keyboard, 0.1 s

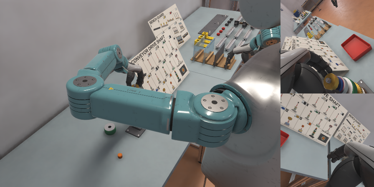R 430 631 984, 0 100 0, -54 0 84, 96, tips 15 -12 123, 21 106 124, 4 106 125. L -60 599 821, -1 100 -1, -57 -1 -82, 40, tips 15 -19 124, 23 -75 126, 7 -74 125. Base. Camera 844, -4 61 79, 100 6 0

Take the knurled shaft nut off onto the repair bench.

L> e10 x8 thumb 0 -2 0 index 0 3 0 middle 0 2 0
